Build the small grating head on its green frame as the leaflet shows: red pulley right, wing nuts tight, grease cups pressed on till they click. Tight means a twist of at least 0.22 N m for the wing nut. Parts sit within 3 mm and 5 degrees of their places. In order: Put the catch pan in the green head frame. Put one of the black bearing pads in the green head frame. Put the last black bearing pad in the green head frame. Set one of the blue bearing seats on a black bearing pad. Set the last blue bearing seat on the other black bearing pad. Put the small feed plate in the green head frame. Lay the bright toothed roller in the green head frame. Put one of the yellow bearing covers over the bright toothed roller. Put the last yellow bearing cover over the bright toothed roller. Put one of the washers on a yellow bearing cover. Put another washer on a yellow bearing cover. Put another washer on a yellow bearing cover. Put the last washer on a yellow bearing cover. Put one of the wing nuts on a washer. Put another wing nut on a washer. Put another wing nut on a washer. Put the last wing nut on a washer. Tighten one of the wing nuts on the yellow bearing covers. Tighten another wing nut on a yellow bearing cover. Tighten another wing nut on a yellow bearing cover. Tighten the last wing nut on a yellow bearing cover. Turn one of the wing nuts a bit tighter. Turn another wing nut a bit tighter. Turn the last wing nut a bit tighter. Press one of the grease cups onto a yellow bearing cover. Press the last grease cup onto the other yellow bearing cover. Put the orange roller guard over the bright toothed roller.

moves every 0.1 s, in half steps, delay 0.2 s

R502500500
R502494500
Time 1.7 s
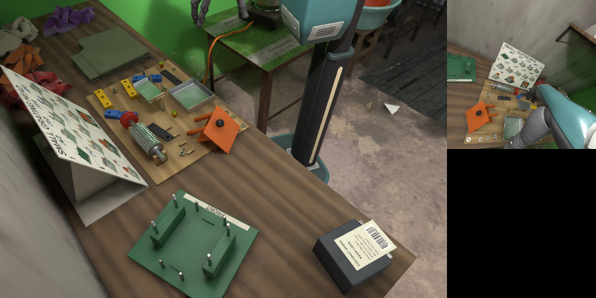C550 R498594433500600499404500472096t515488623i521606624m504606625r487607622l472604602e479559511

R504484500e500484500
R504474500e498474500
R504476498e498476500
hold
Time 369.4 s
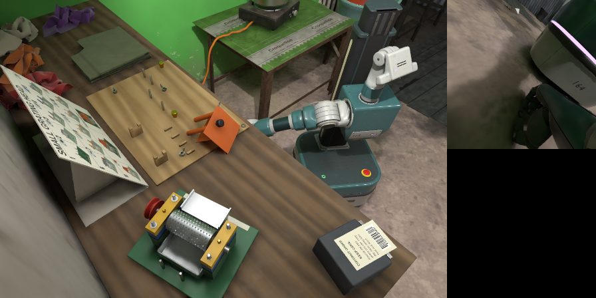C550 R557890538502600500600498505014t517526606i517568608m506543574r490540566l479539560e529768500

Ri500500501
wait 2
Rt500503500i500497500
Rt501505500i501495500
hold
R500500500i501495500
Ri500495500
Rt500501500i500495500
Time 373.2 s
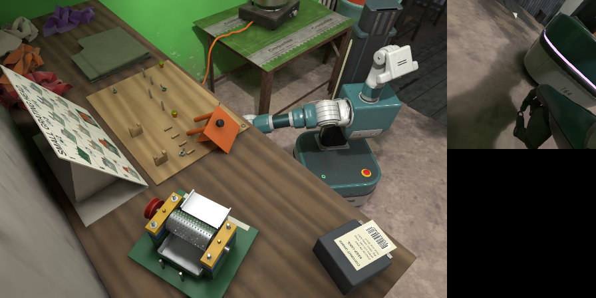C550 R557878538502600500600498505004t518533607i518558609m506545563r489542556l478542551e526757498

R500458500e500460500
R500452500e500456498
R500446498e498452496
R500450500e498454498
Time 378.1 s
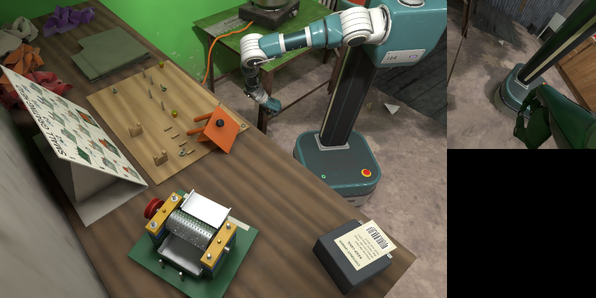C550 R557780538502600500600498505004t518533607i518558609m506545563r489542556l478542551e526659498

R500472498e502474500
R500462498e502464502
R502454500e500456500
R502446500e498452496
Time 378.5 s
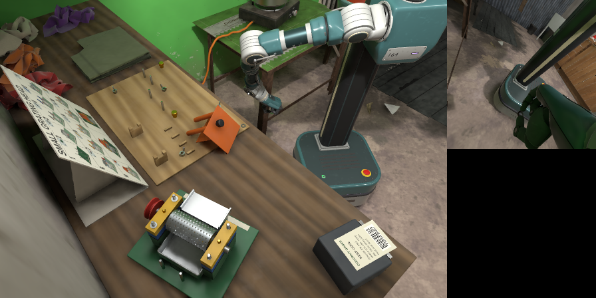C550 R557775538502600500600498505004t518533607i518558609m506545563r489542556l478542551e526656498

R502446500e498450496
R502452498e500456500
R502454500e500458502
R502458500e500460502
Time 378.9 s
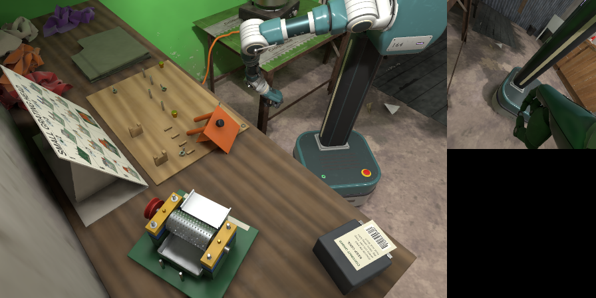C550 R557765538501600500600499505004t518533607i518558609m506545563r489542556l478542551e525645497

R502460500e500464500
R502462498e502466500
R500460498e502462500
R502456500e502460502
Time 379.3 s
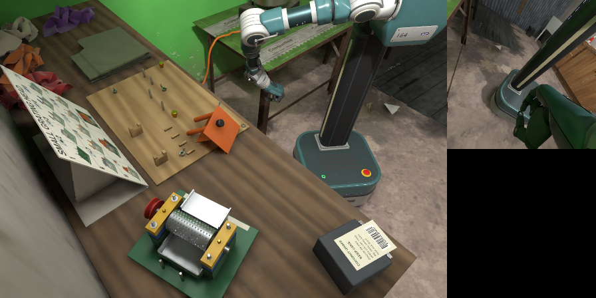C550 R557756538502600500600498505004t518533607i518558609m506545563r489542556l478542551e525636497

R502452500e500456500
R502454500e500458500
R502458498e500460500
R502460500e500464502
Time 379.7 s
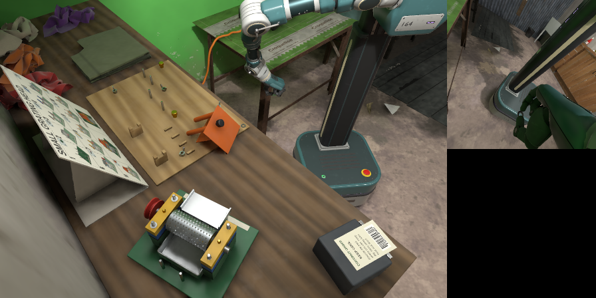C550 R557746538502600500600498505004t518533607i518558609m506545563r489542556l478542551e525627497

R502462500e500466500
R500464500e502468500
R500460498e502462500
R502458498e502460502
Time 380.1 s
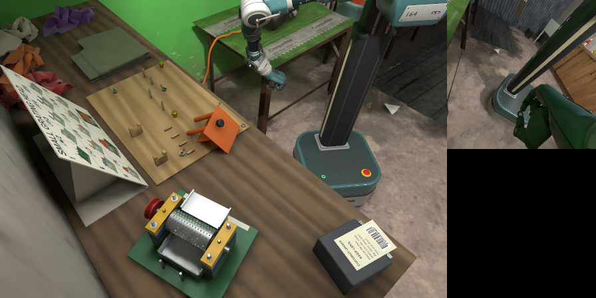C550 R557738538502600500600498505004t518533607i518558609m506545563r489542556l478542551e525619497

R504464498e504466504
R502476500e504478504
R502488500e502490502
hold
